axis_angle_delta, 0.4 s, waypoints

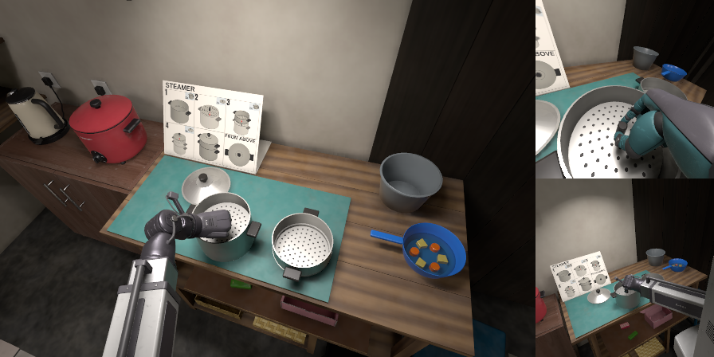R 571 363 108, 29 31 -91, 76 -65 2, 0, tips 16 35 121, 16 66 122, 7 33 70, -8 28 65, -17 31 56. Base. Camera 319 -100 889, 46 45 -77, 63 -77 -7

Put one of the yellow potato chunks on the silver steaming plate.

position: 0.0 0.0 0.0; rotation: -0.48 0.85 0.22 0.1; gripper: 1.7; thumb: -0.1 -1.3 0.0; index: -0.1 0.9 0.0; middle: -0.1 0.2 1.2; ring: -0.1 0.2 0.7; little: -0.1 0.0 0.7
base: 0.0 0.0 0.0
